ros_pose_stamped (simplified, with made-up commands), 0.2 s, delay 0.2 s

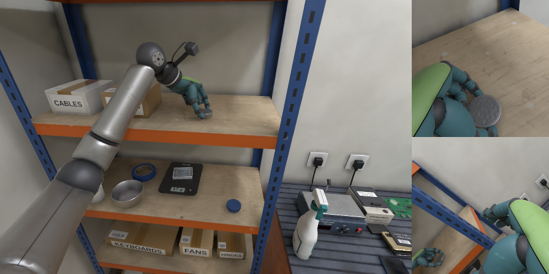R 423 -116 571, 31 93 -18, 94 -33 -10, 96, tips 15 -12 123, 21 106 124, 4 106 125, -13 107 122, -28 104 102. L 653 311 396, 7 -45 -89, -99 -15 0, 27, tips 15 -16 124, 15 -74 125, 6 -44 69, -10 -40 61, -21 -40 55. Camera 131 41 630, 78 39 -49, 45 -89 0
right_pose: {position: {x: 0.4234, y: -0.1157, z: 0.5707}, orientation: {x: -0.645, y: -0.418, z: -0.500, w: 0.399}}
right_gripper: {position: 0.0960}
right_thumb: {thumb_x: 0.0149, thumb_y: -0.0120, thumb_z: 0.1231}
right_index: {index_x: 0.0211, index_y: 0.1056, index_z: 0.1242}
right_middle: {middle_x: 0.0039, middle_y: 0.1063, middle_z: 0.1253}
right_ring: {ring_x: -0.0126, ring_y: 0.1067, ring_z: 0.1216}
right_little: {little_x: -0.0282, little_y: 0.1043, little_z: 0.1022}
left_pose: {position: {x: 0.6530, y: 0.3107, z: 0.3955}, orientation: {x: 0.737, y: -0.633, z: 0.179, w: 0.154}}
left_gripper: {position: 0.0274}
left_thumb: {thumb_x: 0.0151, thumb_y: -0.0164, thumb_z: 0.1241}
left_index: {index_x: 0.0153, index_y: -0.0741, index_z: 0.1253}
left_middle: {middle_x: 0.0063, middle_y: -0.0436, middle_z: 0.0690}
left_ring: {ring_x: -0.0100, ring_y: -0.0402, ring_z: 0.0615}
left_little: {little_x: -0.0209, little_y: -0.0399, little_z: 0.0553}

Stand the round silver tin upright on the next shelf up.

right_pose: {position: {x: 0.4232, y: -0.1155, z: 0.5707}, orientation: {x: -0.644, y: -0.418, z: -0.500, w: 0.399}}
left_pose: {position: {x: 0.6526, y: 0.3108, z: 0.4092}, orientation: {x: 0.737, y: -0.633, z: 0.179, w: 0.154}}
left_gripper: {position: 0.0130}
left_thumb: {thumb_x: 0.0161, thumb_y: -0.0288, thumb_z: 0.1223}
left_index: {index_x: 0.0165, index_y: -0.0622, index_z: 0.1234}
left_middle: {middle_x: 0.0063, middle_y: -0.0436, middle_z: 0.0645}
left_ring: {ring_x: -0.0100, ring_y: -0.0411, ring_z: 0.0575}
left_little: {little_x: -0.0212, little_y: -0.0406, little_z: 0.0525}
